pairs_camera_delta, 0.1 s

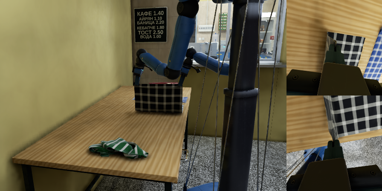R 262 -81 1638, -26 90 34, 24 -28 93, 3. L -46 -93 1711, -16 87 47, 25 -42 87, 2. Base. Camera 1359, -2 -97 -25

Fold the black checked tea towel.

R: position x=+8 y=+4 z=+35 rotation rx=+0.8 ry=+0.7 rz=-0.6 grip=-3 | L: position x=+7 y=+3 z=+38 rotation rx=-0.1 ry=+0.3 rz=-1.1 grip=-2 | base forward=+0 left=+0 turn_left=+0.0
